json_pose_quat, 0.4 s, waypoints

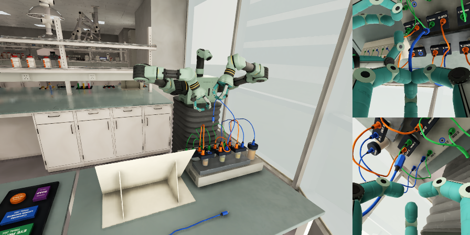R 377 -141 359, 20 48 -85, -97 -4 -25, 23, tips 0 -19 133, 17 10 133, -17 10 133. L 437 -107 433, 8 -42 -91, -16 89 -42, 0, tips 0 8 133, 6 -4 133, -6 -4 133. Base. Camera 1251 -738 658, -86 38 -33, 40 92 4
{"right": {"position": [0.377, -0.141, 0.359], "rotation": [0.255, -0.715, 0.644, 0.091], "gripper": 0.023, "thumb": [0.000, -0.019, 0.133], "index": [0.017, 0.010, 0.133], "middle": [-0.017, 0.010, 0.133]}, "left": {"position": [0.437, -0.107, 0.433], "rotation": [0.022, -0.085, 0.972, -0.216], "gripper": 0.000, "thumb": [0.000, 0.008, 0.133], "index": [0.006, -0.004, 0.133], "middle": [-0.006, -0.004, 0.133]}, "base": [0.000, 0.000, 0.000]}

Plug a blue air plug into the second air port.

{"right": {"position": [0.363, -0.143, 0.360], "rotation": [0.265, -0.733, 0.619, 0.096], "index": [0.017, 0.009, 0.133], "middle": [-0.016, 0.010, 0.133]}, "left": {"position": [0.438, -0.107, 0.433], "rotation": [0.022, -0.085, 0.972, -0.217], "gripper": 0.014, "thumb": [0.000, -0.009, 0.119], "index": [-0.016, 0.009, 0.110], "middle": [0.015, 0.009, 0.110]}}
